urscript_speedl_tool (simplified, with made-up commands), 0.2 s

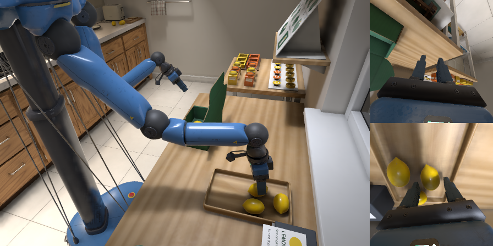R 227 668 578, 17 99 0, 5 0 100, 60. L -39 587 1225, 56 82 11, -19 0 98, 30. Base. Camera 728, -3 56 83, 100 6 0

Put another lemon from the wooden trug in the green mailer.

right: speedl(in_tool([0.018, -0.001, 0.096, 0.03, -0.04, 0.00]), a=5)
right: rq_move(99)
left: speedl(in_tool([0.000, 0.000, 0.000, 0.00, 0.00, 0.00]), a=5)
left: rq_move(175)
set_base([0.000, 0.000, 0.00])
